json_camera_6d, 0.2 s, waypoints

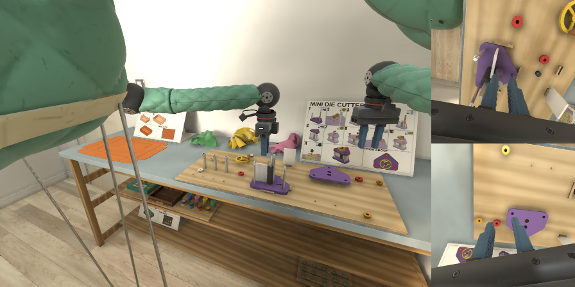R 494 3 665, 5 93 36, -99 1 13, 30. L 187 29 782, 6 93 36, 45 -34 82, 17. Base. Camera 458, -5 -93 -36
{"right": {"position": [0.494, 0.003, 0.665], "rotation": [-0.117, 0.359, -0.926, -0.992, 0.006, 0.128], "gripper": 0.030}, "left": {"position": [0.187, 0.029, 0.782], "rotation": [-0.890, -0.114, 0.442, 0.453, -0.342, 0.824], "gripper": 0.017}, "base": [0.000, 0.000, 0.000]}

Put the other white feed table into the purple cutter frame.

{"right": {"position": [0.494, 0.003, 0.665], "rotation": [-0.117, 0.359, -0.926, -0.992, 0.005, 0.127], "gripper": 0.030}, "left": {"position": [0.224, 0.015, 0.809], "rotation": [-0.890, -0.115, 0.442, 0.453, -0.340, 0.824], "gripper": 0.020}, "base": [0.000, 0.000, 0.000]}
